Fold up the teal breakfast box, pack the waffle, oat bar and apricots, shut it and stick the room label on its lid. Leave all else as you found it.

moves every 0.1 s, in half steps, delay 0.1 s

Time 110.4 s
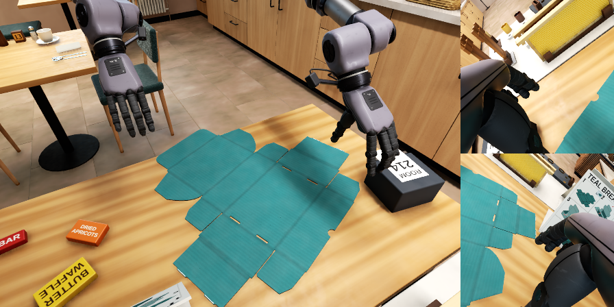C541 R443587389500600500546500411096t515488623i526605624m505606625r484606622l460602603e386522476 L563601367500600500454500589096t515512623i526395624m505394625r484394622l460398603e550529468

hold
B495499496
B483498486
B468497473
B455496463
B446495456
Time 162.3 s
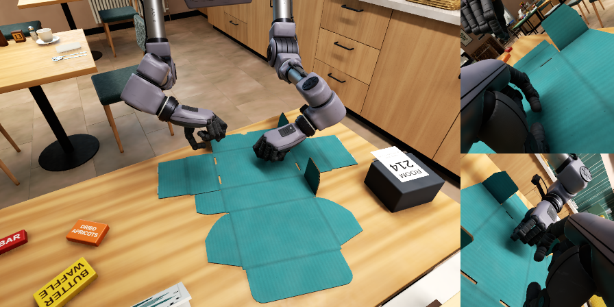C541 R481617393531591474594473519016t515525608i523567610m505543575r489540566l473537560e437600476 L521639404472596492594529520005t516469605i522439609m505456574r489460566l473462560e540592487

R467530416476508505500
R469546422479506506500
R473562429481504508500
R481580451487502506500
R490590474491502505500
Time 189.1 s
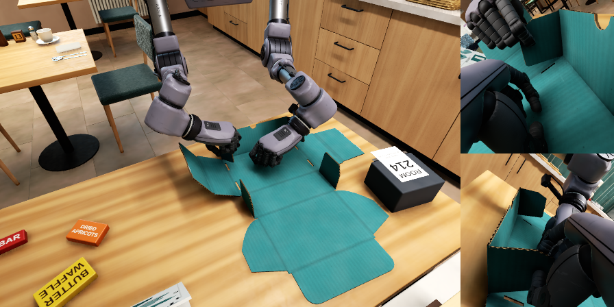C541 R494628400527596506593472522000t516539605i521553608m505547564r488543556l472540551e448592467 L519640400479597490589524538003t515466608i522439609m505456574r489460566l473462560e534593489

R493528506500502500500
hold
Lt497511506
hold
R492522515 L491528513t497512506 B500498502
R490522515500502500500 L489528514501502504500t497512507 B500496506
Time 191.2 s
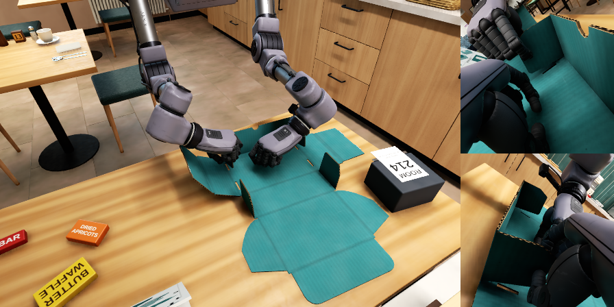C541 R494630396526596506594473522000t516539606i521553608m505546563r488543556l472540551e437598462 L518639399478597490589524538005t515468608i522439609m505456574r489460566l473462560e526587486

R494522514
Lt496513507
hold
hold
R496504507 L496510507503492503500
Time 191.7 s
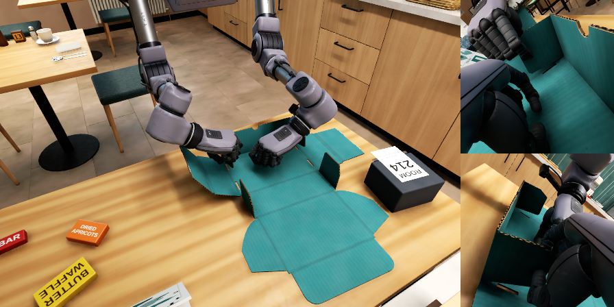C541 R494630396527596506594473522000t516540606i521553608m505546563r488543556l472540551e437598462 L518639399478597490589524538005t516468608i522439609m505456574r489460566l473462560e526587486

Rt501510496i499490494 L498516507506486505500t496513506
Rt501503498i500496498m500500501 L500526506506482507500
R502502506t500501499i500499500m500501500 L500532508506484507500t498510504
R500462506500500500500t500500499i500500499 L499532511504490505500
R499424498i500501500 Lt497511505
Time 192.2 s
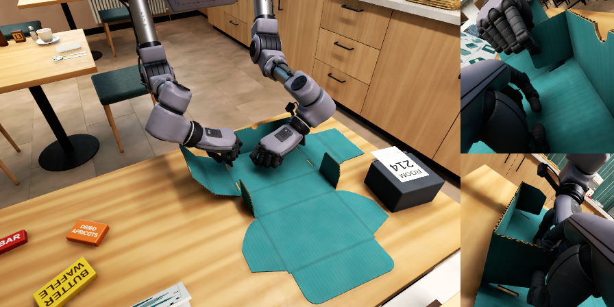C541 R494629397526596507594473522000t516538606i521554609m505547563r488543556l472540551e437598462 L518639399477597491583525550005t515468609i522439609m505456574r489460566l473462560e525588487

R511418467495496497500t500500499 Lt498511505
R521446437491492497500t500495501i500505501m500498504r500499503l500499503
R529476416488490495500t500491502i501509501m500498507r500497506l500499504
R532500409486490494500t500487504i501511501m500499506r500497507l500499504
R532512409477494492500t500491502i501509500m500500505r500499506l500499505 Lt498510504
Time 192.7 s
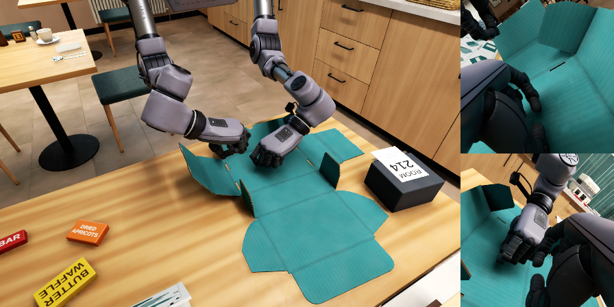C541 R500614382529596502591472529005t516533607i522560609m505545568r489541560l473539554e442588450 L519639399477597491583524550005t515468608i522439609m505456574r489460566l473462560e525589488

R530516410468500491500m500499505r500500504l500499504
R527518423461506489500i500502500r500500503l500499503
R522520439461510487500t500501500m500499503l500500502
R511534467474508491500t500504499i500497499m500500501l500500501
R501548489t500502500i500499500 Lt498509503
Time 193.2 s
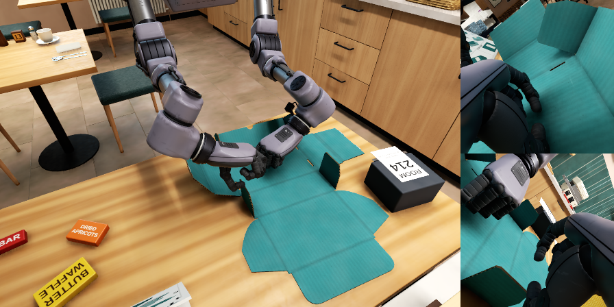C541 R507618360538589474589472535014t516526608i523567609m505544574r489540566l473538559e446573438 L519639399477597491583524550005t515468608i522439609m505456574r489460566l473462560e525589488

R499554502t500499500 Lt499509503
R499554504t500503499i500497499m500500499r500500499l500500499 Lt499508503
R499534504t500499500i500499500m500499500r500500501l500500501
R499512502t500503500i500496500r500500501 Lt499507502
Rt500503501i500496501m500500501l500500501
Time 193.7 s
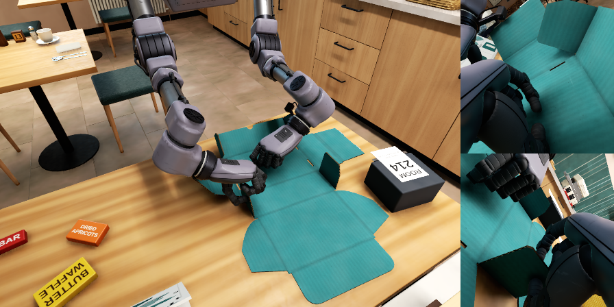C541 R508629360538588472589472535010t516528608i522564609m505543574r489540566l473538559e447568436 L518639399478597491583524551005t515469608i522439609m505456574r489460566l473462560e525589488

Lt499507502
Rt500498500i500495500
Ri500495500r500500499 Lt500506501
Ri500495500 Lt500506502
Ri500495500 Lt500505502
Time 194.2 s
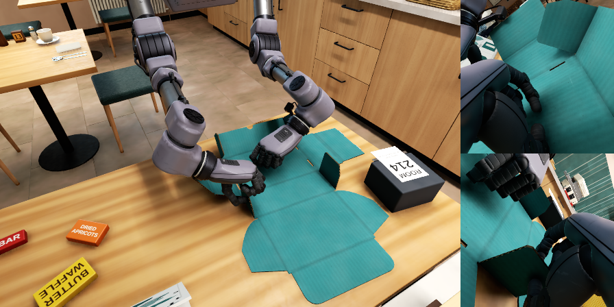C541 R507629359538588472590473535007t516528608i522557610m505544575r489540566l473538560e447568435 L518640399478597491583523551006t515469607i522439609m505456574r489460566l473462560e524589488

Ri500495500
Ri500495500 Lt500505501
Rt501508498i500496497m500500499r500500499l500500499 Lt500505501
Rt500502500i500499500r500500501
Rt500504501i500500501r500500501 Lt500504502
